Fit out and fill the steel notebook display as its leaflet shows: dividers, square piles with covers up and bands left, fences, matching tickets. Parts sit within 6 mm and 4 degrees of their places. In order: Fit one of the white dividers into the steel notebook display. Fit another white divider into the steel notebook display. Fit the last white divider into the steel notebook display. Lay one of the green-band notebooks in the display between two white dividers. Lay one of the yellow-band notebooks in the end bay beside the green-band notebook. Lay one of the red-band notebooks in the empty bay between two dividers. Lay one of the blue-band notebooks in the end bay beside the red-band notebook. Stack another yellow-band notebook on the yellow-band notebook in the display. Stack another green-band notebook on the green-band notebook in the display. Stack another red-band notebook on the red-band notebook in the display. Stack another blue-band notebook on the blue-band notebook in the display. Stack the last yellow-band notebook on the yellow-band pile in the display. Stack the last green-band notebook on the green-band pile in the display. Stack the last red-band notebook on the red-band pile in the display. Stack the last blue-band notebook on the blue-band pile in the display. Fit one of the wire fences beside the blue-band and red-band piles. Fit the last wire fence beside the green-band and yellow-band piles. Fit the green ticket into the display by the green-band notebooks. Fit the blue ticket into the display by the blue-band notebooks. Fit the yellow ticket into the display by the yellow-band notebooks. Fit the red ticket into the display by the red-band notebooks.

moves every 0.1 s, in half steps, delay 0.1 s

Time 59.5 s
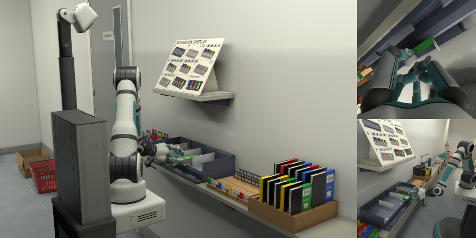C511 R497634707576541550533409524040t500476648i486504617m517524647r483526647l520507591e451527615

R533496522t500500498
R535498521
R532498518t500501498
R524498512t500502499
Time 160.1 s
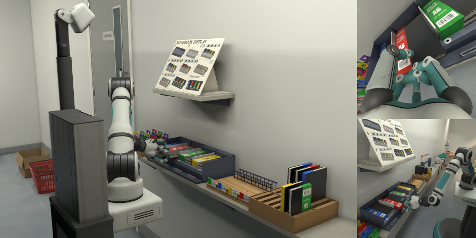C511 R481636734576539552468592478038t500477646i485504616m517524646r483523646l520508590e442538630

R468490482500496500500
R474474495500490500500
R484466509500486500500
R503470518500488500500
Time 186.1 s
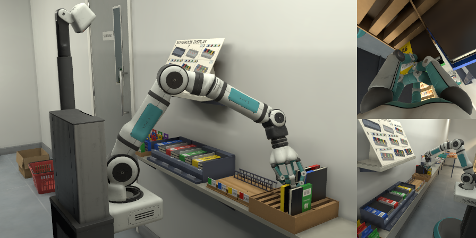C511 R600622571521593469551462423019t500490644i485504616m512517645r488517646l520508590e495524575

Rt500516490i497502495m493487492
Ri497502496
Ri498502497
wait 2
R498468499
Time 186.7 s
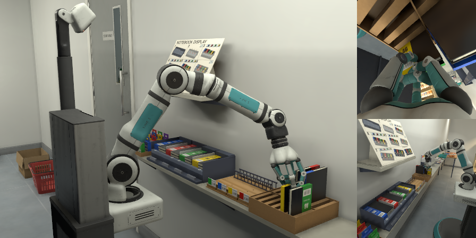C511 R600622571521593469551463423018t500491645i485504616m511518645r489518646l520508590e495524574

R498436499
R498422499
R498424501498498501500
R495432504495490504500
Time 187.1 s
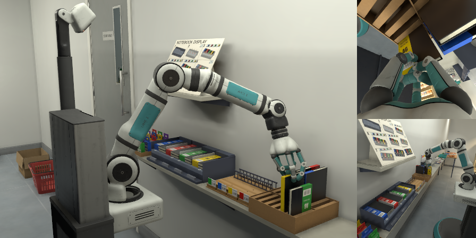C511 R600612571521593469551463423018t500491645i485504616m511518645r489518646l520508590e491522574

R489438511491478507500
R475456530482460511500
R462474548471442516500
R451486564464430520500
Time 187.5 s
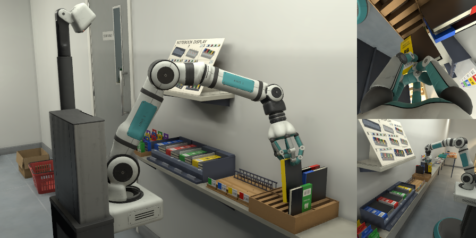C511 R598599574522591466566460436017t500492645i485504616m511518645r489517645l520507590e486519575

R448492575460426520500
R447498579457426518500
R448500581457426518500
R447502584457426516500
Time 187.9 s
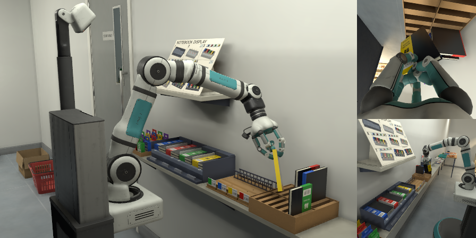C511 R587597590532583454592462494017t500491645i485504616m511518645r489517645l520507590e478517579

R447504584454426515500
R445504584454428513500
R445506584454428513500
R442506583454426513500
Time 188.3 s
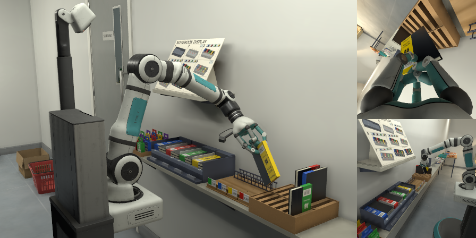C511 R576598609550571450581482556017t500491645i485504616m511518645r489517645l520507590e470515582

R442506581453426511500
R442506581455428509500
R442506581454428507500
R441506579452428505500
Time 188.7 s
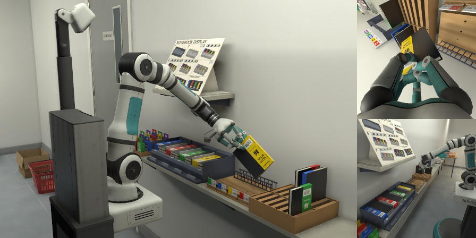C511 R564599628571559461538515591017t500492645i485504616m511518645r489517645l520507590e463514583

R441506579451428503500
R441508579451428501500
R439508579452428499500
R437508578451428497500
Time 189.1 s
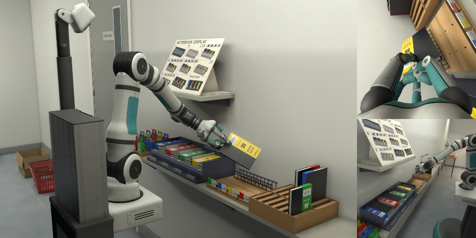C511 R551601648585551484485551585017t500492645i485503616m511518645r489517645l520507590e458513582

R436508576451428495500
R436508576452426493500
R437508578454426490500
R434508577453428488500i497504494
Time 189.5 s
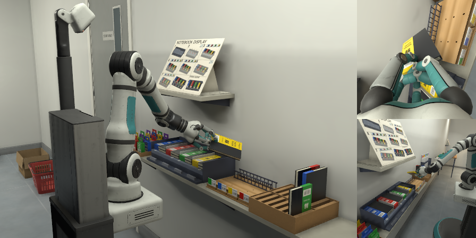C511 R537603667587547514451577541017t500492645i485503616m511518644r489517645l520507590e455512581

R436508574454428486500i495506491
R443508564461436486500i495507489
R454506550470448488500i495507489
R475502528483470492500i497503495
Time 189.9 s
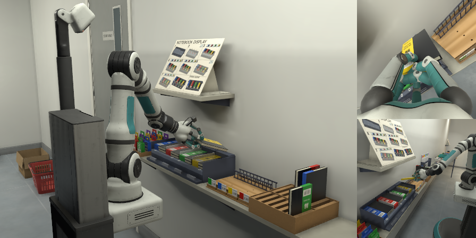C511 R523606684577549541453587485017t500492645i484504615m511517644r489517645l520508590e453512580

R493498506i498500498m494489494
hold
R501496496502500501500
hold
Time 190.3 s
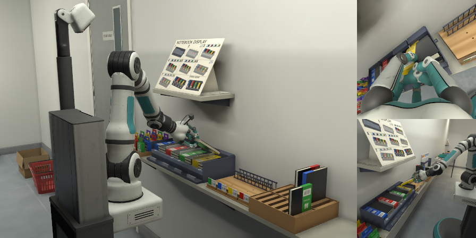C511 R519606688573550547459587472015t500490646i485505616m511515643r490515644l520508590e453512581

hold
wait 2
R501498498
R503496497
hold
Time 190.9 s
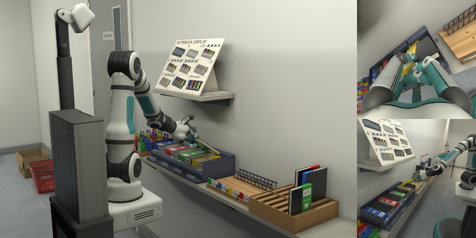C511 R519606688572550548458587473015t500490646i485504616m511515643r490516644l520508590e453512580

hold
R499498498
hold
R499510496505502495500
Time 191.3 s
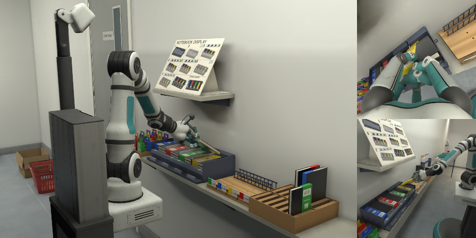C511 R520606688572550548458587473015t500490646i485504616m511515643r490515644l520508590e453512580

R496532495511504487500
R493546496512502484500
R493550498509500489500
R495550495507500494500
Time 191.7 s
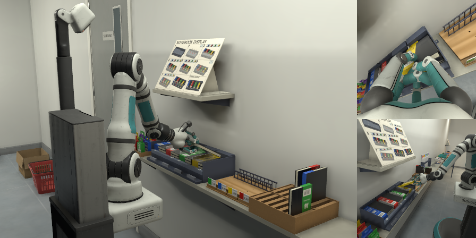C511 R519612688577542549464591478015t500490646i485504616m511515643r490515644l520508590e454514587

R491548490
R486550487
R486552487
R489548491
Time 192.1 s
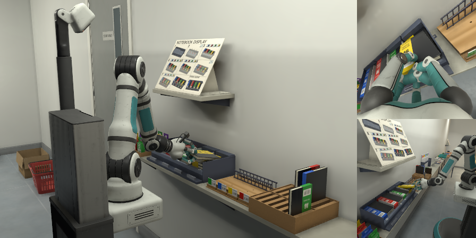C511 R517625686578538550467592481016t500491645i485505616m510518645r489516645l520508590e456516597

R494540493498500501500
R496526495
R498516494m496485492
hold
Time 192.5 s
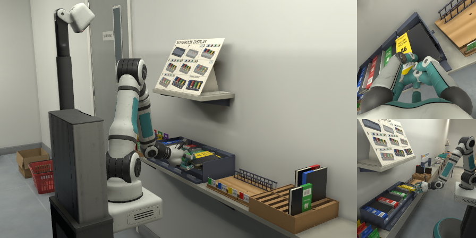C511 R515630685578536550468593482018t500491645i485504616m509519646r488517646l520508590e457519604

hold
Rm496488493r508489492
Rt500488502m505505499r496506499
Rm506504499
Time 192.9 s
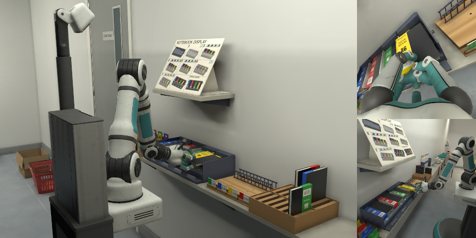C511 R515631685578536551468593482018t500489645i485504616m509518645r489516645l520508590e457520604

Rt500488502m508503499
Rt500488502m507506502r494507502
Rt500488501m503503502r497503502
Rt500496499m500502502
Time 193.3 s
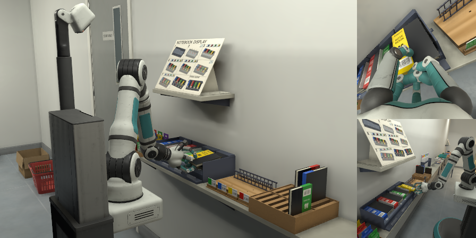C511 R515632685578538550467592481039t500474648i485504616m517523645r484523645l520508590e457520604

Rt500504497
Rt500506499m499499501
Rt500504500
hold
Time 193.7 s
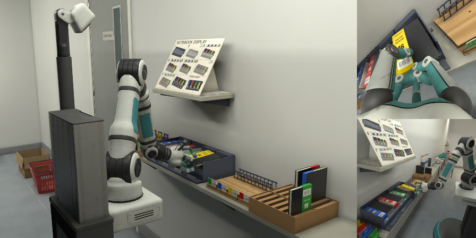C511 R515632685578539550467592480040t500474646i485504616m517524646r483524646l520508590e457520604

hold
hold
R501498498505500505500
R502496499512500507500
R500494500515500508500
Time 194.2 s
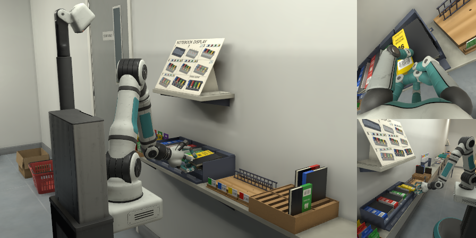C511 R515632685577539551465592483039t500476647i485504616m517523647r483524646l520508590e457519604

R499494498512500507500
R499494498507500504500
hold
Rr501498501
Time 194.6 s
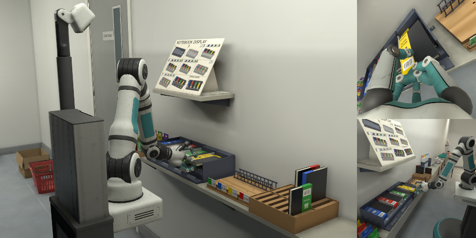C511 R515631685575538554461591490039t500476647i485504616m517523647r483524646l520508590e457519602

Rr501497501
Rt500509500m496494501r500499501
Rt500516497m496494500r499500500
Rt500518494m492488494r504494501
Rt500520490m491488493r504493500
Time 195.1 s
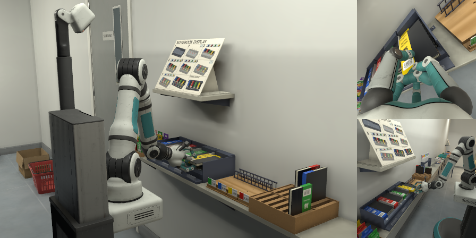C511 R515631686575538554461591490031t500483647i485504616m514520648r483524648l520508590e457519602

Rt500520488m491488492
Rt500519488m493487492
Rt500521485
Rt500523481m494485492
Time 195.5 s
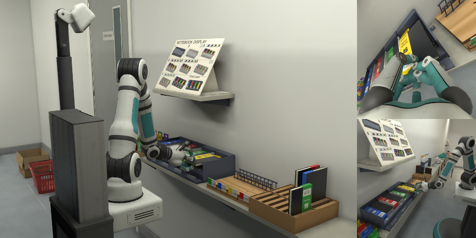C511 R515631686575538554461592490020t500494644i485504616m511519646r485522649l520508590e457519602

hold
Rt500522482
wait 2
R499492496
R499482496
R501472498
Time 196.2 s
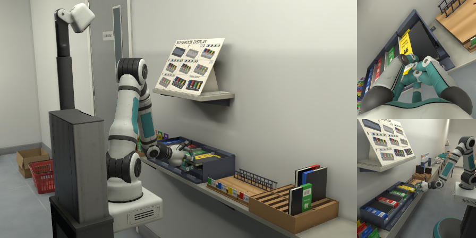C511 R515630686575538554461592490021t500496643i485504616m511521646r485524650l520508590e457519602

R501468498498500501500
R504462499495500497500
R504458501493500496500
R507456502491502496500
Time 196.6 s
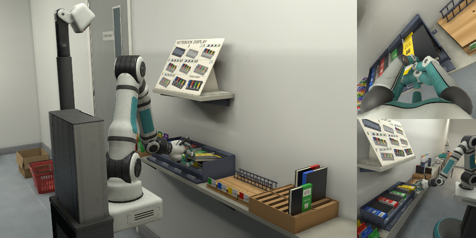C511 R516624686575539553462592488020t500498642i485504616m510522646r485525650l520508590e456516596

R507456502490502494500
R506456500490500494500
R506460500490500494500
R504474499
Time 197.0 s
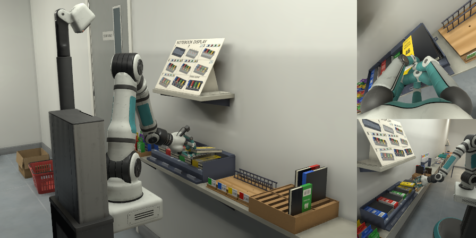C511 R517615686577540549465592481020t500499642i485504616m510522646r485525650l520508590e454514589

hold
hold
hold
R498514494507498502500
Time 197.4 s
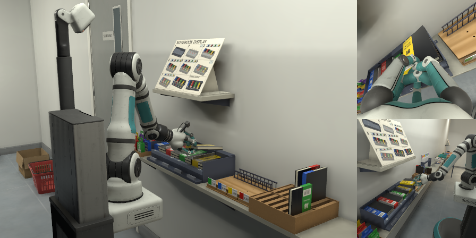C511 R518612686578540548466591478021t500499642i485504616m510522646r485525650l520508590e454513587

R497530488512496505500
R494538487514496506500
R495538489514496504500
R498538492
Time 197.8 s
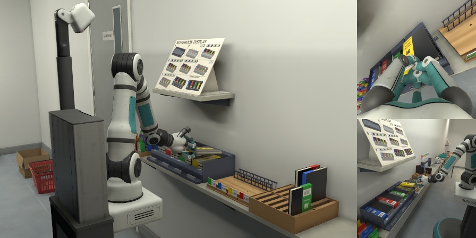C511 R517618685575539553463592484021t500499642i485504616m510522646r485525650l520508590e455514589

R499536496
R499530496
R497526497
R496524495
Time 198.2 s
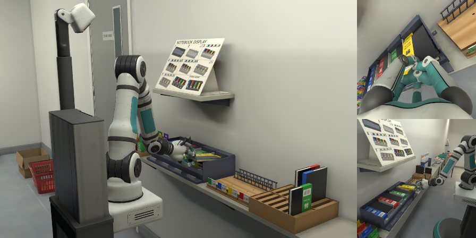C511 R517626685574538555463592487021t500499642i485504616m510523646r485525650l520508590e457516596

R496522495501500502500
R497514497
hold
hold
